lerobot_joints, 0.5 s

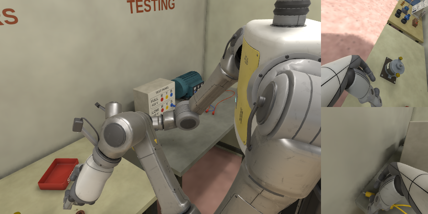R joints 29 14 -11 62 -29 -80 133, 726 -429 24, 54 -13 -83, -25 -97 -1, 10, tips 17 32 122, 18 69 123, 7 47 80, -11 43 71. L joints 13 2 -23 133 -20 -115 133, 543 186 225, 72 -39 -57, 1 -82 58, 9, tips 17 -33 122, 18 -69 123, 7 -47 80, -11 -44 71. Torso joints 693. Base. Camera 216 548 649, 20 -87 -45, -98 -20 -4
{"right_j1.pos": 28.7, "right_j2.pos": 13.6, "right_j3.pos": -11.0, "right_j4.pos": 62.4, "right_j5.pos": -29.0, "right_j6.pos": -80.0, "right_j7.pos": 132.7, "right_grip.pos": 9, "right_thumb_x.pos": 16.7, "right_thumb_y.pos": 32.4, "right_thumb_z.pos": 122.0, "right_index_x.pos": 18.3, "right_index_y.pos": 69.3, "right_index_z.pos": 123.5, "right_middle_x.pos": 6.5, "right_middle_y.pos": 47.3, "right_middle_z.pos": 80.2, "right_ring_x.pos": -10.8, "right_ring_y.pos": 43.4, "right_ring_z.pos": 71.4, "left_j1.pos": 13.5, "left_j2.pos": 2.0, "left_j3.pos": -23.1, "left_j4.pos": 133.2, "left_j5.pos": -19.9, "left_j6.pos": -115.4, "left_j7.pos": 133.3, "left_grip.pos": 9, "left_thumb_x.pos": 16.7, "left_thumb_y.pos": -32.7, "left_thumb_z.pos": 122.2, "left_index_x.pos": 18.3, "left_index_y.pos": -69.1, "left_index_z.pos": 123.4, "left_middle_x.pos": 7.1, "left_middle_y.pos": -47.3, "left_middle_z.pos": 79.8, "left_ring_x.pos": -11.2, "left_ring_y.pos": -43.8, "left_ring_z.pos": 71.0, "t1.pos": 693.4, "forward.pos": 0.0, "left.pos": 0.0, "turn_left.pos": 0.0}

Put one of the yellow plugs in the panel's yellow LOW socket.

{"right_j1.pos": 29.6, "right_j2.pos": 13.5, "right_j3.pos": -11.6, "right_j4.pos": 57.3, "right_j5.pos": -29.0, "right_j6.pos": -76.2, "right_j7.pos": 134.8, "right_grip.pos": 9, "right_thumb_x.pos": 16.5, "right_thumb_y.pos": 32.3, "right_thumb_z.pos": 121.7, "right_index_x.pos": 18.1, "right_index_y.pos": 68.8, "right_index_z.pos": 123.8, "right_middle_x.pos": 6.4, "right_middle_y.pos": 46.6, "right_middle_z.pos": 80.5, "right_ring_x.pos": -10.8, "right_ring_y.pos": 43.4, "right_ring_z.pos": 71.3, "left_j1.pos": 13.5, "left_j2.pos": 2.0, "left_j3.pos": -23.1, "left_j4.pos": 133.3, "left_j5.pos": -19.9, "left_j6.pos": -115.4, "left_j7.pos": 133.3, "left_grip.pos": 9, "left_thumb_x.pos": 16.6, "left_thumb_y.pos": -32.9, "left_thumb_z.pos": 122.1, "left_index_x.pos": 17.7, "left_index_y.pos": -68.9, "left_index_z.pos": 123.2, "left_middle_x.pos": 7.1, "left_middle_y.pos": -47.7, "left_middle_z.pos": 79.4, "left_ring_x.pos": -11.2, "left_ring_y.pos": -43.7, "left_ring_z.pos": 71.1, "t1.pos": 693.4, "forward.pos": 0.0, "left.pos": 0.0, "turn_left.pos": 0.0}
